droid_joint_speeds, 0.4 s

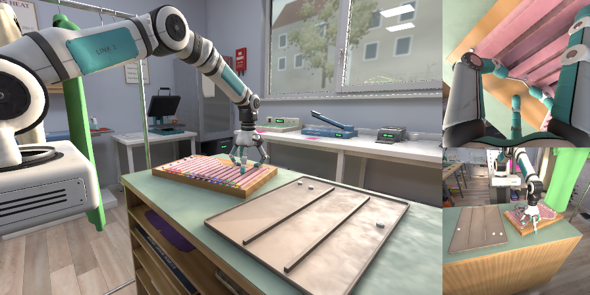R joints -8 58 64 1 58 -98, 739 101 37, 0 1 -100, -27 96 1, 51, tips 0 -34 133, 113 -37 129, 19 26 134, -20 28 135, -113 -36 129. Torso joints 706. Base. Camera 108 -492 299, 62 75 -21, 77 -64 -2

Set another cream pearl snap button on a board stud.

[0.00, 0.02, -0.05, 0.00, 0.03, 0.00, 0.62, 0.000, 0.005, 0.003, 0.000, 0.000, 0.000, 0.002, 0.001, 0.000, 0.000, 0.000, 0.000, 0.000, 0.000, 0.000, 0.000, 0.000, 0.000, 0.000]
